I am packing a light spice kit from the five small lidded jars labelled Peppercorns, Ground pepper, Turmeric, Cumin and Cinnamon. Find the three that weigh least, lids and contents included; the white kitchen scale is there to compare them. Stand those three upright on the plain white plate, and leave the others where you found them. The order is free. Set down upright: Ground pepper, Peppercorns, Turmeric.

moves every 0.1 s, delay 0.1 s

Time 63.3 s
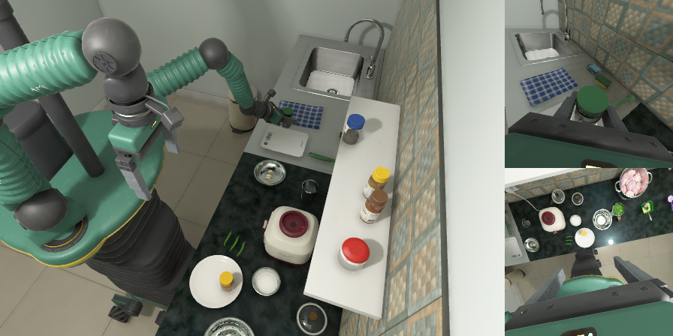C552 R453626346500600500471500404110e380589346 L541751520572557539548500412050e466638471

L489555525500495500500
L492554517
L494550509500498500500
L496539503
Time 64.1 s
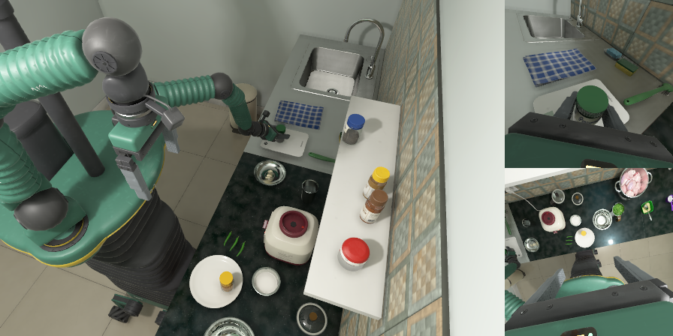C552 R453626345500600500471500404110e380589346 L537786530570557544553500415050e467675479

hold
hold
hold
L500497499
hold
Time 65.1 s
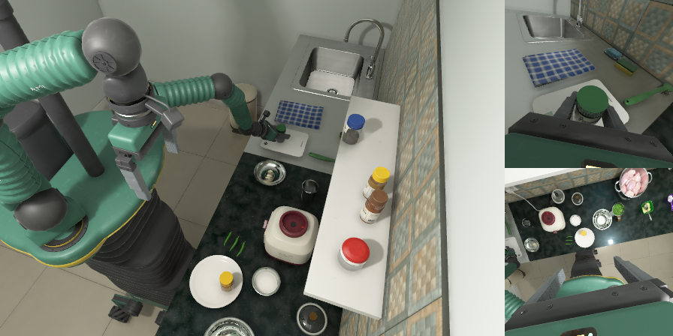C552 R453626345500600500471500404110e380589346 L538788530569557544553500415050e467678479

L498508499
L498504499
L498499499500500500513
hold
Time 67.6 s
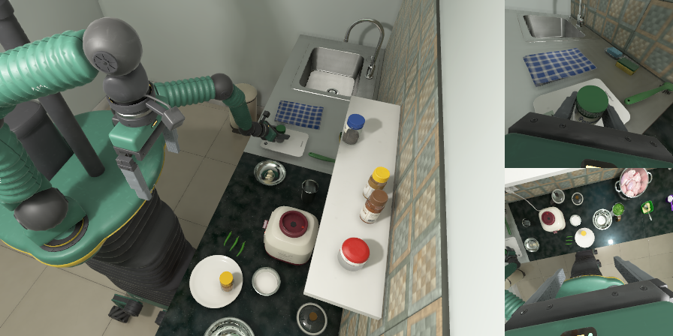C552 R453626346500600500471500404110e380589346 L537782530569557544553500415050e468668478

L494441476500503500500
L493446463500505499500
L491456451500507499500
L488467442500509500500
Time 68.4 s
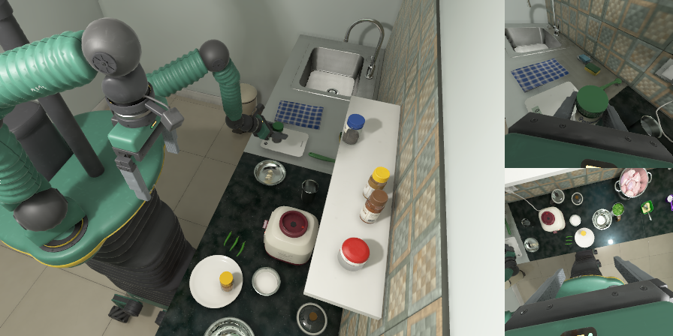C552 R453626345500600500471500404110e381589346 L530752491577558529535500406050e467634462

L486491432500514499500
L484492432500514500500
L483492432500515500500
L482492432500516500500
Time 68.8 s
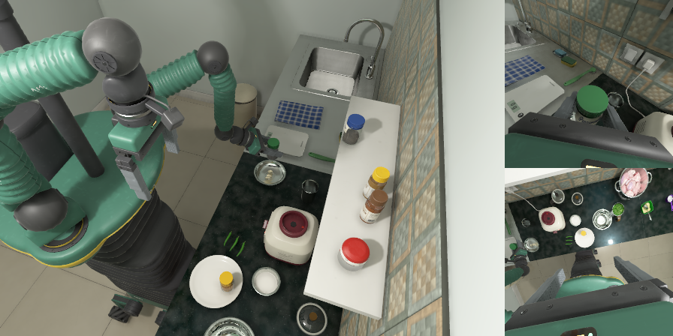C552 R453626345500600500471500404110e381589346 L525749466580557515519500402050e468631454

L481493432500516500500
L481494433500516500500
L482495432500517500500
L483496432499518500500
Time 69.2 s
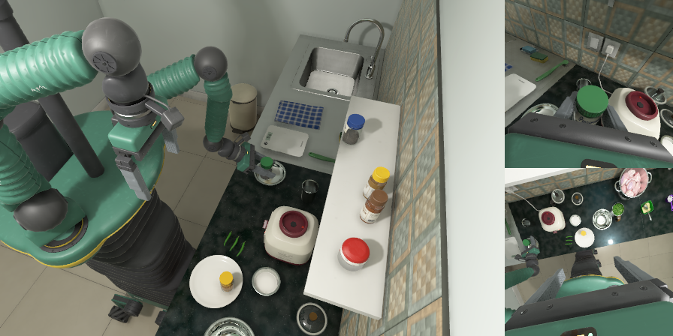C552 R453626345500600500471500404110e381589346 L516746434582558494492501400050e467629440

L481497433499518500500
L478498433500518500500e499503478
L475499434500518500500e498504477
L471499437500518500500
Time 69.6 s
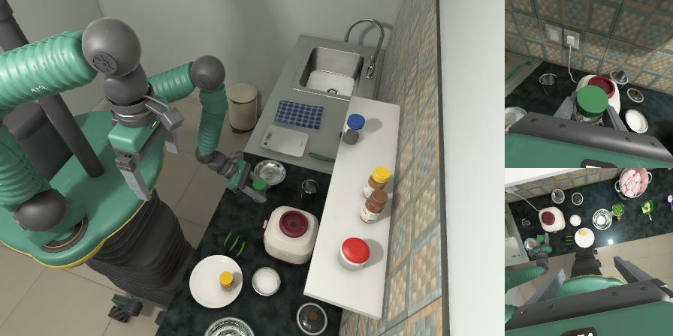C552 R453626345500600500471500404110e381589346 L508746405577558473467501406050e467630429

L467500438500519500500
L464501440499519500500
L461502442499519500500
L458503445500518500500
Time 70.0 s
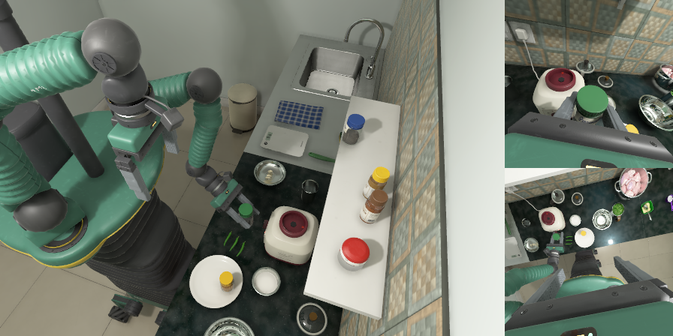C552 R452626345500600500471500404110e381589346 L494747378567557453442500418050e465632418

L454503448500518500500
L453504449500519500500
L453506449500519500500
L455513452500517500500
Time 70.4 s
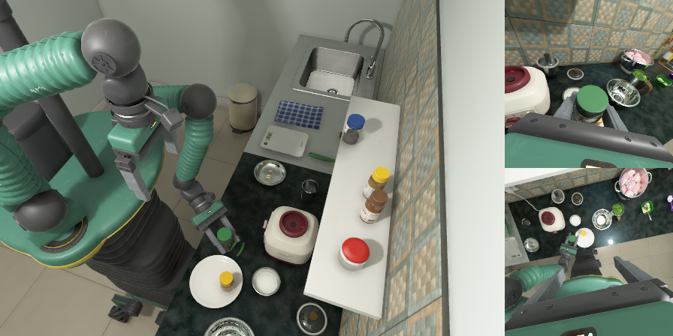C552 R452626345500600500471500404110e381589346 L478749358554557438424501435050e462635409

L459523455500515501500
L469537465500512501500
L481551479500508500500
L491558491500504500500
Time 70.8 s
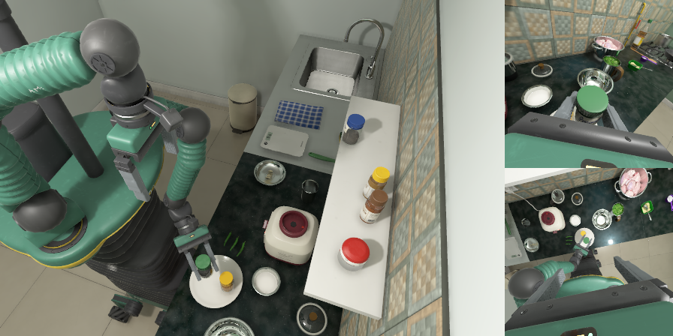C552 R452626345500600500471500404110e381589346 L460762337538558427411500454050e459653394

L498558499
L500549503
L500536505
L500521504
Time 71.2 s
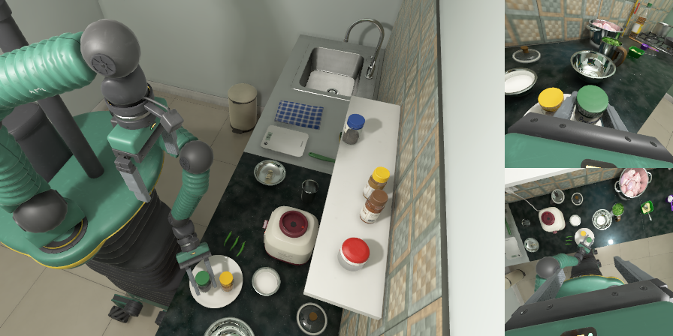C552 R453626345500600500471500404110e381589346 L459785336536557426410500456050e458674392

L500508502
hold
hold
hold
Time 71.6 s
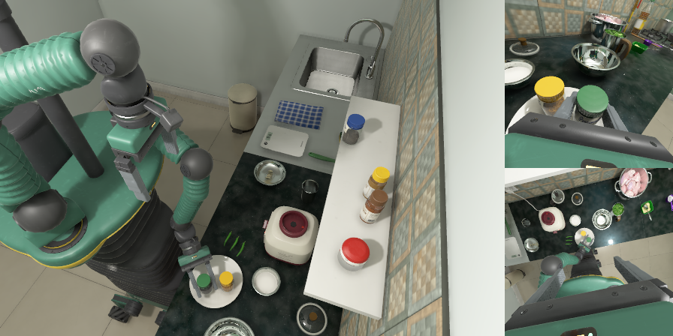C552 R452626345500600500471500404110e381589346 L459789336536558427410500456050e458676392

hold
L500499502
L500499503
hold
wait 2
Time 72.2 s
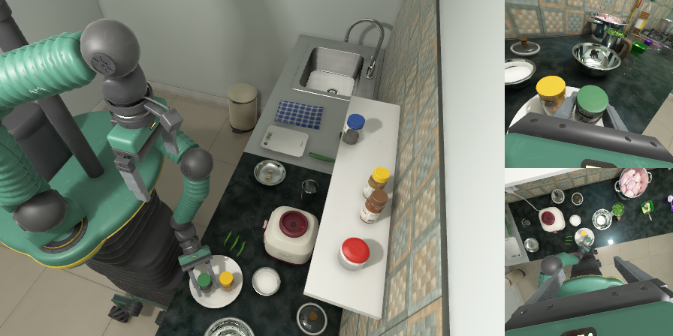C552 R452626345500600500471500404110e381589346 L459790337536558427410500456050e458676392

L499504501
L499510501
L498511501
L499508501
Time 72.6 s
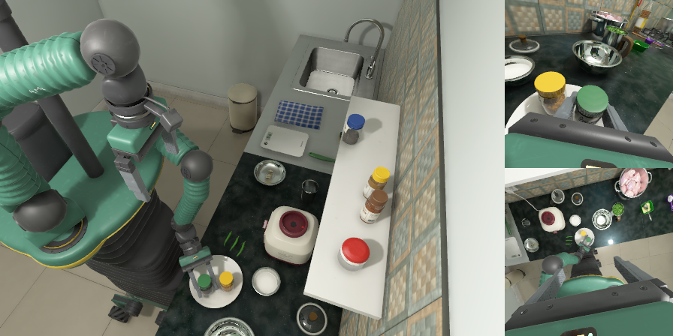C552 R452626345500600500471500404110e381589346 L459793337536558427410500456050e457679392

L499504502
L499501501500500500511
hold
hold
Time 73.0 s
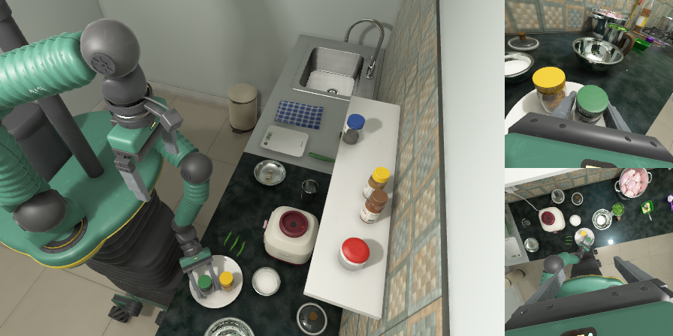C552 R452626345500600500471500404110e381589346 L459795337536558427410500456061e457681392

hold
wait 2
L499487502
L499474502
L499460502e509466505
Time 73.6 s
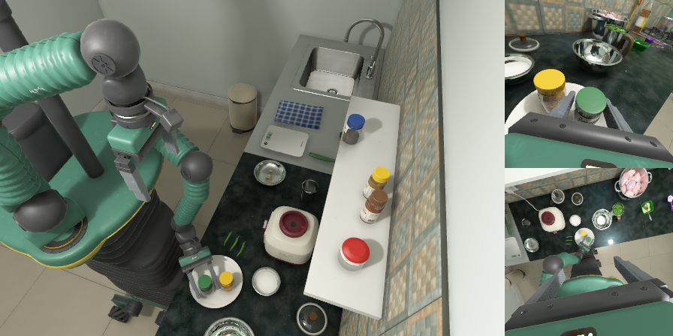C552 R452626345500600500471500404110e381589346 L459792337536558427410500456061e457679392

Re501500499 L499449504e508455506
L502441508499499500500
L508438513499497500500
L518442521500493500500
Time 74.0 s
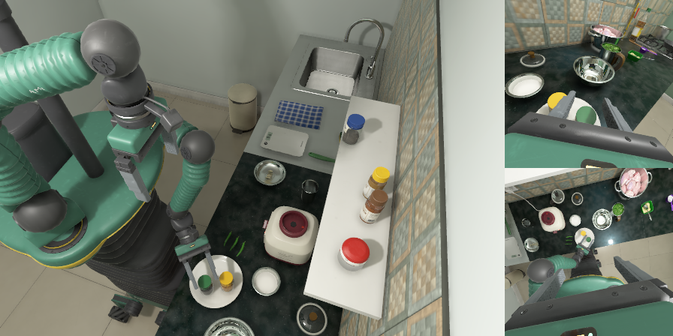C552 R452626345500600500471500404110e381589346 L460766340538558428411500454061e461654396

L528448528500490500500
L537453531500488500500
L544457531501487500500
L547460530501487500500
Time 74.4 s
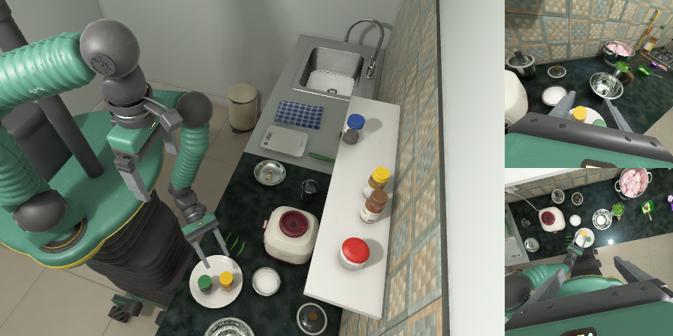C552 R452626345500600500471500404110e381589346 L475746353549559435420500440061e460631408

L548461529500487500500
L545461532500487501500
L542461536501487501508
L540461539501487500500
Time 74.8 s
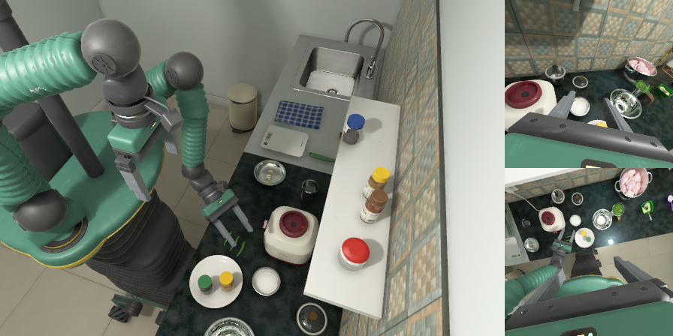C552 R453626345500600500471500404110e381589346 L495730366559560446433500426061e452613422

L538460540501486500500
L535460541501486501500
L533460543500486501500
L530459545500486500500
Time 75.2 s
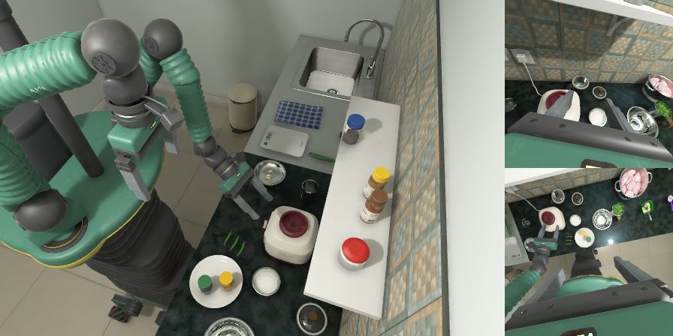C552 R452626345500600500471500404110e381589346 L511714384568561460449499414069e440600432

L526458546501487500500
L525458546501487501500
L526458545501487501500
L530458543501487501500
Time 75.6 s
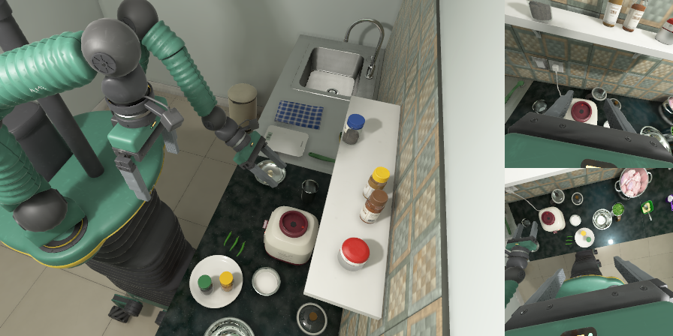C552 R452626345500600500471500404110e381589346 L522696404574563474467500406069e425593439

L534458540500488501500
L538459537500489501500
L540460534501491500500
L540463527501495500500
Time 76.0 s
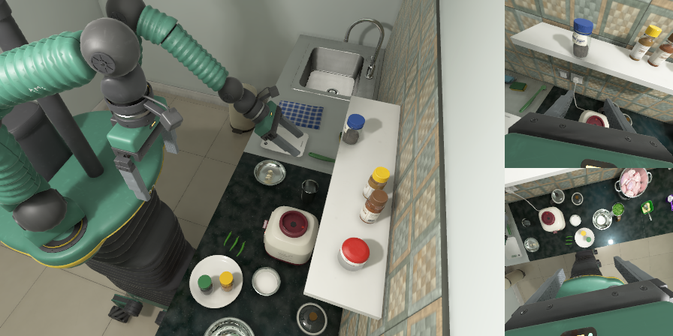C552 R452626345500600500471500404110e381589346 L536681418575564485481500402069e422592441

L539467519500497500500
L533475511
L524483503
L512491500
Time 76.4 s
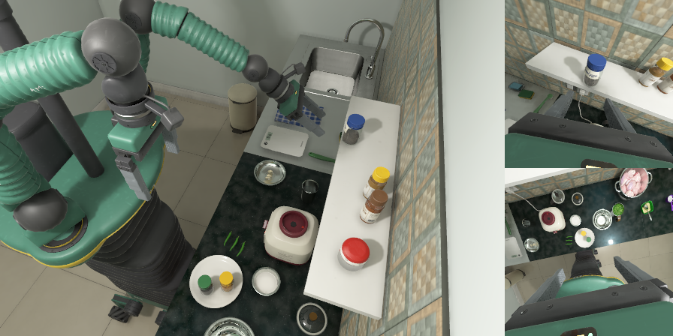C552 R453626345500600500471500404110e381589346 L552669426575565488484500401069e428594443

hold
hold
hold
hold
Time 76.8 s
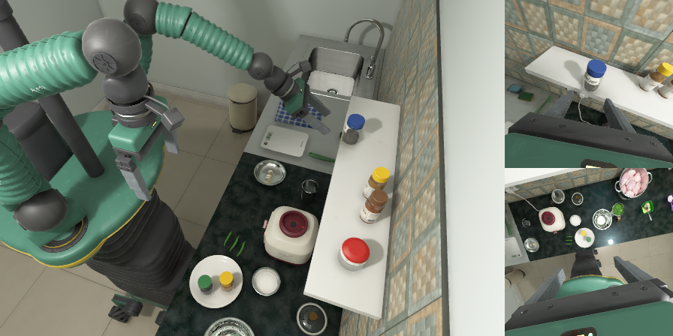C552 R453626345500600500471500404110e381589346 L554668425576564488485500401069e430595443

hold
L498498498
hold
hold
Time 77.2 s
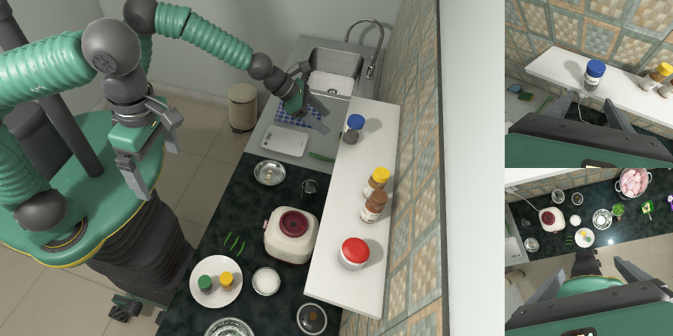C552 R453626345500600500471500404110e381589346 L554668425576564488485500401069e430595443

hold
L506501498
L516503495
L528507493
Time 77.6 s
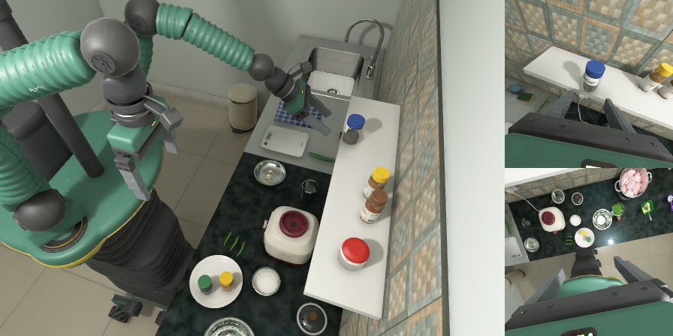C552 R452626345500600500471500404110e381589346 L557669424576564488485500401069e433596442

L536508492
L538509492
L535507493
L526505495
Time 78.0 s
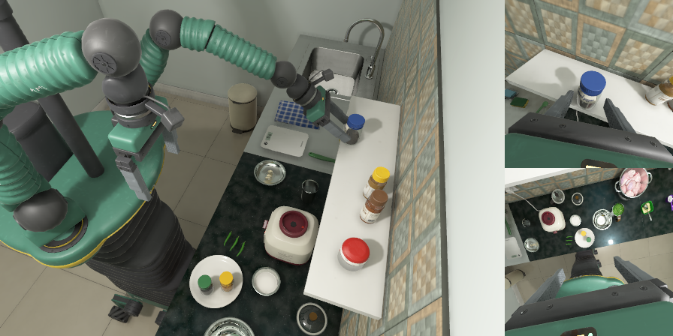C552 R453626345500600500471500404110e381589346 L572673421575565488484500401069e444603441

L517502497
L507499498
hold
hold
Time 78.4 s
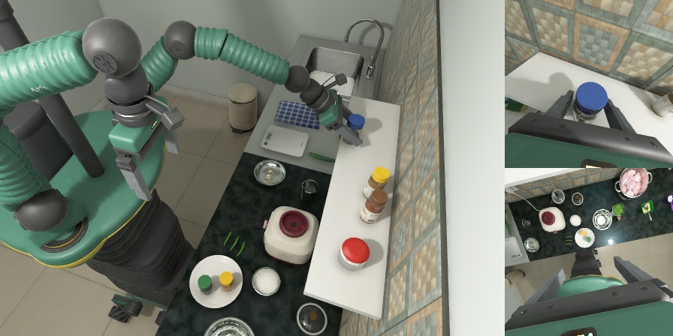C552 R453626345500600500471500404110e380589346 L579675420576564488485500401069e452609439

L498498500
hold
L499499499500500500460
L499498499500500500460
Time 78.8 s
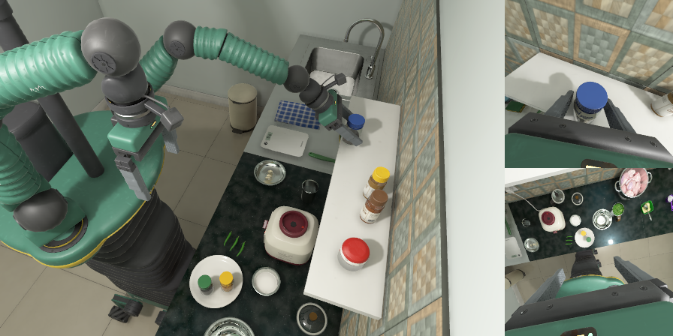C552 R452626345500600500471500404110e380589346 L579674420576564488485500401068e452609439

L498498500500500500460
L498498500500500500460
L498498500500500500490
L498498499500500500490
L498498499500500500490
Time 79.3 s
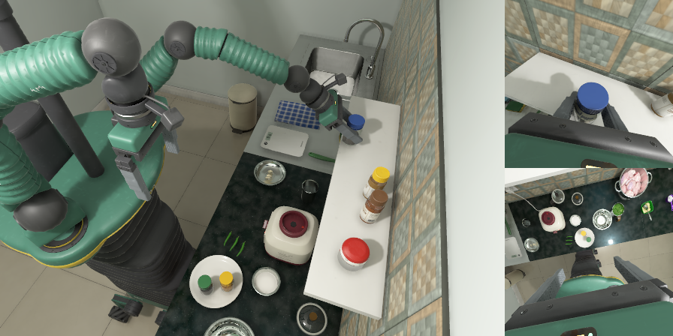C552 R453626345500600500471500404110e380589346 L579675420576564488485500401051e452609439

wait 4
L494489501
L487481502
L470483505
L454491511501499500500
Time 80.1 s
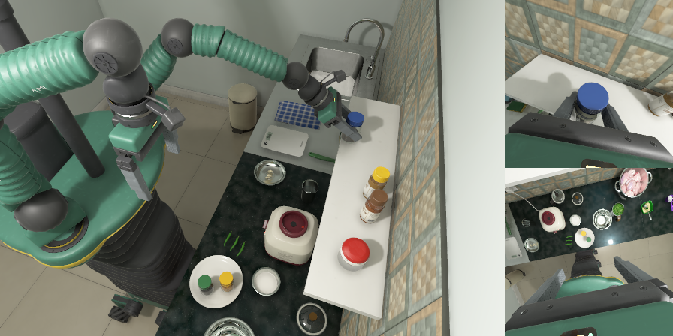C552 R453626345500600500471500404110e380589346 L575670421576564488485500401051e446604440

L446502521501498500500
L448513530500496500500
L459525538500494501500
L472535544500492501500
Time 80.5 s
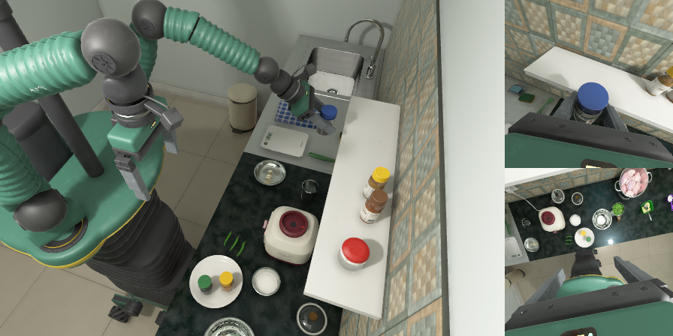C552 R452626345500600500471500404110e381589346 L554673430577563491489500401051e431595444

L485541548500490501500
L491543549500490501500
L493543548500490500500
L492543548500490500500
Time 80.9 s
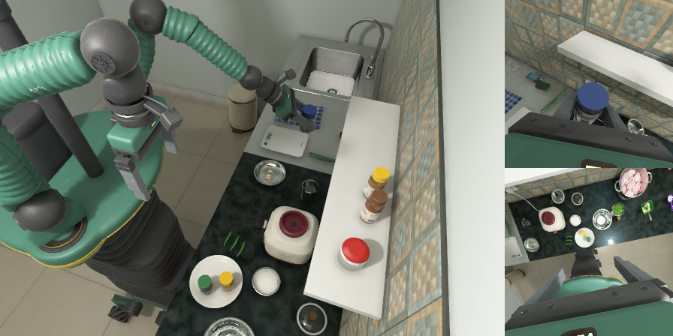C552 R453626345500600500471500404110e381589346 L548691451577564502503500400051e436598449

L491542549501490500500
L490541548501490500500
L491541547500490500500
L491542546500490500500
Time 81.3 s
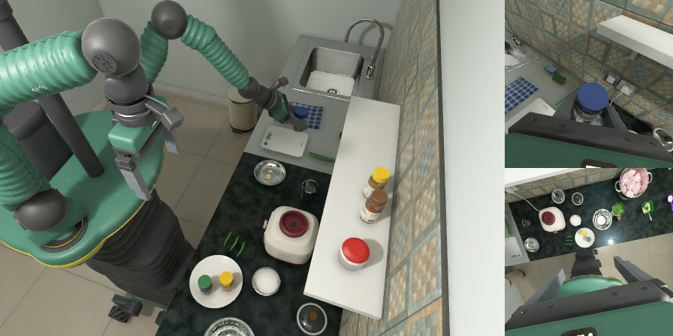C552 R452626345500600500471500404110e381589346 L545710471575564513517500401051e447606455

L492542547500490500500
L491542547500490500500
L491541547500490499500
L491541547501491499500
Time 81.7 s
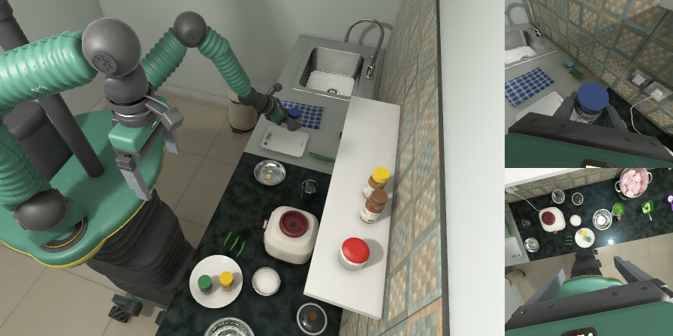C552 R453626345500600500471500404110e380589346 L542730492573565524531500405051e457619465

L491541546501491500500
L491541546500491500500
L491542545500491500500
L492544543500492500500
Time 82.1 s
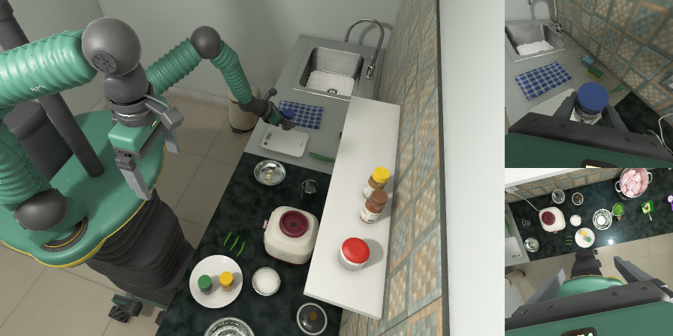C552 R453626346500600500471500404110e380589346 L539746510569564532542500409051e462631472

L493547538500493500500
L494551531501494500500
L495551520501496500500
L496548510500497499500
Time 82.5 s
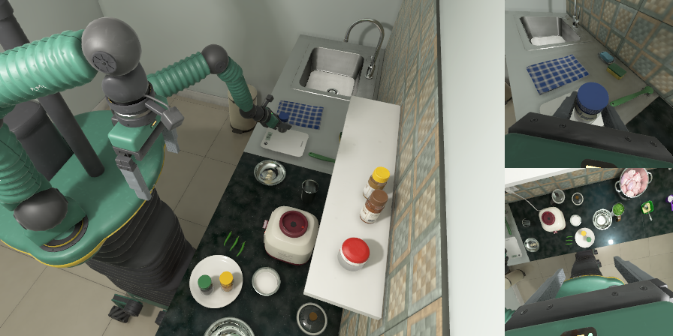C552 R453626346500600500471500404110e380589346 L536771528565564540552500415051e466658482

L498538503
L499526500500500500500
L499511499
L499502498
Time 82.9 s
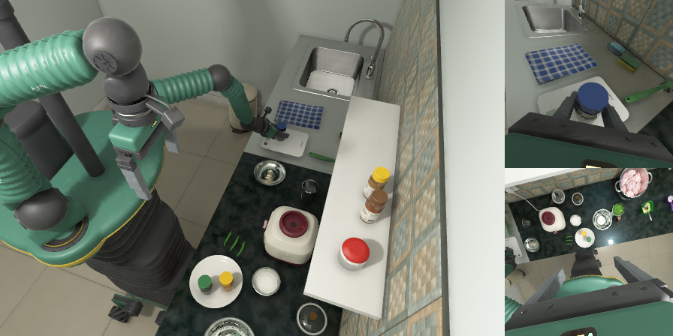C552 R453626346500600500471500404110e380589346 L536787530565564541554500416051e466671482

hold
hold
L499497499
hold
L499497499
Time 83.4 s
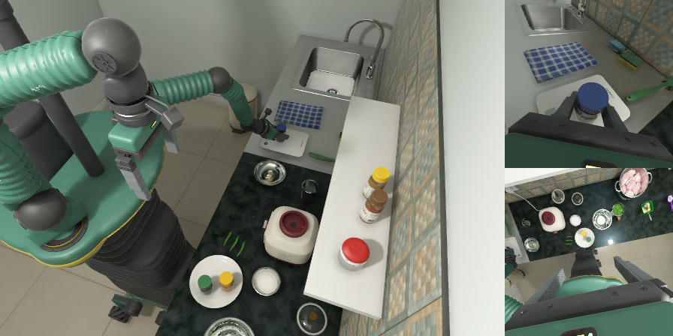C552 R453626345500600500471500404110e380589346 L536787530565564541553500416051e466671482

L499496499
hold
hold
hold
L499505499
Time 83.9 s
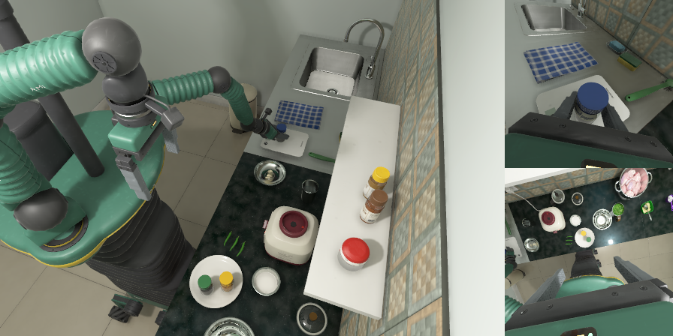C552 R453626345500600500471500404110e380589346 L536787530565564541553500416051e466671482

L498511499
L498512499
L499509499
L498504499
